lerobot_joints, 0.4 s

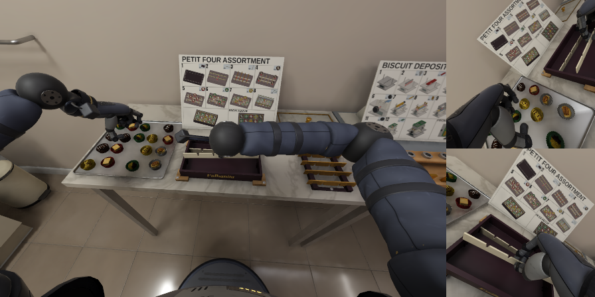R joints 81 17 -85 117 43 -101 97, 475 23 71, 7 4 -100, 100 -5 7, 0, tips 14 40 124, 23 52 126, 6 54 125, -10 43 56, -22 42 51. L joints 63 75 -50 112 84 -68 7, 511 331 122, 0 0 -100, -89 45 0, 29, tips 16 -16 107, 16 -77 108, 6 -44 74, -10 -40 66, -21 -39 60. Torso joints 622. Base. Head 2 48. Camera 129 3 482, 67 3 -74, 4 -100 0
{"right_j1.pos": 81.4, "right_j2.pos": 17.1, "right_j3.pos": -84.7, "right_j4.pos": 117.3, "right_j5.pos": 42.7, "right_j6.pos": -100.7, "right_j7.pos": 96.8, "right_grip.pos": 0, "right_thumb_x.pos": 14.5, "right_thumb_y.pos": 40.0, "right_thumb_z.pos": 124.1, "right_index_x.pos": 23.2, "right_index_y.pos": 52.1, "right_index_z.pos": 125.9, "right_middle_x.pos": 5.9, "right_middle_y.pos": 53.9, "right_middle_z.pos": 124.5, "right_ring_x.pos": -10.0, "right_ring_y.pos": 43.1, "right_ring_z.pos": 55.7, "right_little_x.pos": -21.9, "right_little_y.pos": 41.6, "right_little_z.pos": 51.0, "left_j1.pos": 62.7, "left_j2.pos": 75.4, "left_j3.pos": -50.3, "left_j4.pos": 111.6, "left_j5.pos": 83.8, "left_j6.pos": -67.9, "left_j7.pos": 7.4, "left_grip.pos": 30, "left_thumb_x.pos": 16.3, "left_thumb_y.pos": -16.3, "left_thumb_z.pos": 107.2, "left_index_x.pos": 16.0, "left_index_y.pos": -77.0, "left_index_z.pos": 107.5, "left_middle_x.pos": 6.1, "left_middle_y.pos": -43.5, "left_middle_z.pos": 74.0, "left_ring_x.pos": -9.9, "left_ring_y.pos": -40.1, "left_ring_z.pos": 66.0, "left_little_x.pos": -21.5, "left_little_y.pos": -39.4, "left_little_z.pos": 59.8, "t1.pos": 622.3, "forward.pos": 0.0, "left.pos": 0.0, "turn_left.pos": 0.0, "pan.pos": 2.3, "tilt.pos": 47.9}

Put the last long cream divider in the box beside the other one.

{"right_j1.pos": 79.7, "right_j2.pos": 17.3, "right_j3.pos": -84.9, "right_j4.pos": 117.8, "right_j5.pos": 40.2, "right_j6.pos": -101.3, "right_j7.pos": 101.1, "right_grip.pos": 0, "right_thumb_x.pos": 16.9, "right_thumb_y.pos": 56.2, "right_thumb_z.pos": 117.7, "right_index_x.pos": 21.5, "right_index_y.pos": 43.3, "right_index_z.pos": 121.9, "right_middle_x.pos": 5.5, "right_middle_y.pos": 47.0, "right_middle_z.pos": 120.9, "right_ring_x.pos": -10.2, "right_ring_y.pos": 43.4, "right_ring_z.pos": 55.6, "right_little_x.pos": -21.3, "right_little_y.pos": 41.1, "right_little_z.pos": 51.4, "left_j1.pos": 62.7, "left_j2.pos": 75.4, "left_j3.pos": -50.3, "left_j4.pos": 111.6, "left_j5.pos": 83.9, "left_j6.pos": -67.8, "left_j7.pos": 7.4, "left_grip.pos": 30, "left_thumb_x.pos": 16.2, "left_thumb_y.pos": -16.1, "left_thumb_z.pos": 107.2, "left_index_x.pos": 15.8, "left_index_y.pos": -77.1, "left_index_z.pos": 107.5, "left_middle_x.pos": 6.1, "left_middle_y.pos": -43.5, "left_middle_z.pos": 73.4, "left_ring_x.pos": -9.9, "left_ring_y.pos": -40.1, "left_ring_z.pos": 66.1, "left_little_x.pos": -21.2, "left_little_y.pos": -39.4, "left_little_z.pos": 59.9, "t1.pos": 622.4, "forward.pos": 0.0, "left.pos": 0.0, "turn_left.pos": 0.0, "pan.pos": 2.2, "tilt.pos": 48.0}
